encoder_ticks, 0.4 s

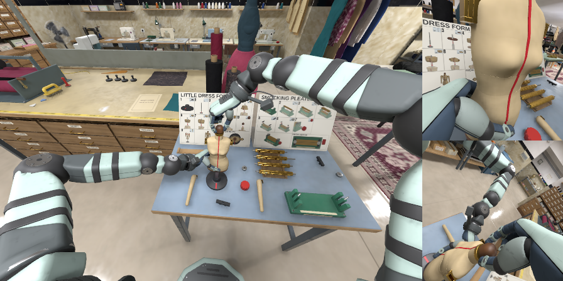R joints 140 12 41 75 -9 -67 -67, 490 7 327, 0 1 -100, -19 98 1, 9, tips 10 24 105, 17 55 105, 5 37 58, -8 35 52. L joints 97 48 65 119 5 16 -19, 490 3 141, -8 -84 -53, -100 10 -1, 56, tips 13 -8 105, 17 -80 107, 4 -74 106, -11 -74 102. Torso joints 733. Base. Head 5 44. Camera 135 8 620, 71 6 -70, 8 -100 0
3644,2179,2514,2905,1946,1291,1286,9,10,24,105,17,55,105,5,37,58,-8,35,52,3156,2595,2789,3398,2108,2225,1829,56,13,-8,105,17,-80,107,4,-74,106,-11,-74,102,733,0,0,2048,2100,2552

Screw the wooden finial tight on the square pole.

3643,2178,2514,2903,1946,1290,1286,12,14,21,105,12,59,105,5,37,58,-8,35,51,3156,2593,2789,3395,2108,2224,1829,41,12,-22,104,17,-79,107,3,-67,104,-11,-73,102,733,0,0,2048,2100,2552
